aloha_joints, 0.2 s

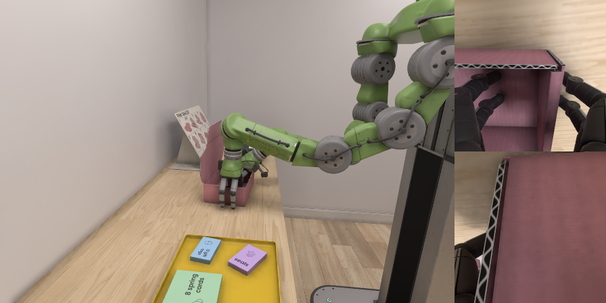R joints -16 -8 23 91 139 77 94, 603 -127 21, 71 -12 -69, 15 99 -2, 13, tips 19 -18 131, 18 11 130, -18 8 131, -18 -18 131. L joints -15 22 25 60 132 133 48, 580 65 17, 2 -2 -100, 14 99 -2, 76, tips 19 45 147, 18 -46 146, -18 -46 146, -18 45 146. Torso joints 673. Base. Camera 500 915 418, 11 -96 -26, -99 -11 1
[-0.255, 0.381, 0.437, 1.042, 2.304, 2.319, 0.839, 0.60, 0.019, 0.045, 0.147, 0.018, -0.046, 0.146, -0.018, -0.046, 0.146, -0.018, 0.045, 0.146, -0.275, -0.132, 0.405, 1.594, 2.421, 1.345, 1.634, 0.10, 0.019, -0.018, 0.131, 0.018, 0.011, 0.130, -0.018, 0.008, 0.131, -0.018, -0.018, 0.131, 0.673, 0.000, 0.000, 0.000]

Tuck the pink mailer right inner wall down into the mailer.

[-0.279, 0.360, 0.453, 1.052, 2.241, 2.328, 0.848, 0.61, 0.018, 0.045, 0.146, 0.018, -0.047, 0.149, -0.018, -0.046, 0.146, -0.018, 0.045, 0.147, -0.255, -0.148, 0.395, 1.609, 2.479, 1.284, 1.618, 0.07, 0.018, -0.017, 0.130, 0.018, 0.007, 0.131, -0.018, 0.006, 0.130, -0.018, -0.017, 0.130, 0.672, 0.000, 0.000, 0.000]
